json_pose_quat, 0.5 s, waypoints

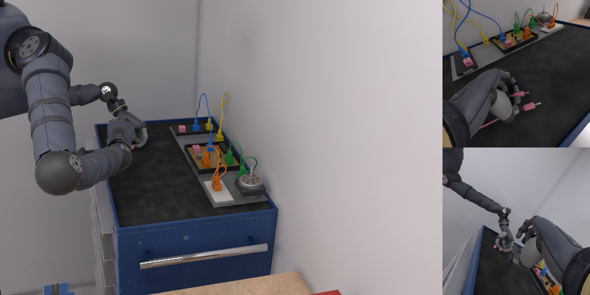R 310 -162 124, 46 58 -67, 41 53 74, 8, tips 18 30 106, 18 64 108, 6 44 74, -10 40 66, -21 39 59. L 462 -44 -3, -34 -35 -87, -72 70 0, 0, tips 18 -34 107, 23 -55 108, 6 -43 67, -10 -40 60, -21 -40 54. Base. Camera -522 -1375 841, 65 61 -45, 70 -71 6
{"right": {"position": [0.310, -0.162, 0.124], "rotation": [0.135, 0.296, 0.865, 0.382], "gripper": 0.008, "thumb": [0.018, 0.030, 0.106], "index": [0.018, 0.064, 0.108], "middle": [0.006, 0.044, 0.074], "ring": [-0.010, 0.040, 0.066], "little": [-0.021, 0.039, 0.059]}, "left": {"position": [0.462, -0.044, -0.003], "rotation": [0.232, 0.375, -0.892, 0.100], "gripper": 0.000, "thumb": [0.018, -0.034, 0.107], "index": [0.023, -0.055, 0.108], "middle": [0.006, -0.043, 0.067], "ring": [-0.010, -0.040, 0.060], "little": [-0.021, -0.040, 0.054]}, "base": [0.000, 0.000, 0.000]}

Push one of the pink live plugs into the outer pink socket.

{"right": {"gripper": 0.009}, "left": {"position": [0.482, -0.045, 0.037], "rotation": [0.121, 0.370, -0.920, 0.054], "thumb": [0.019, -0.047, 0.100], "index": [0.022, -0.043, 0.100], "middle": [0.006, -0.044, 0.063], "ring": [-0.011, -0.042, 0.056], "little": [-0.021, -0.041, 0.051]}}
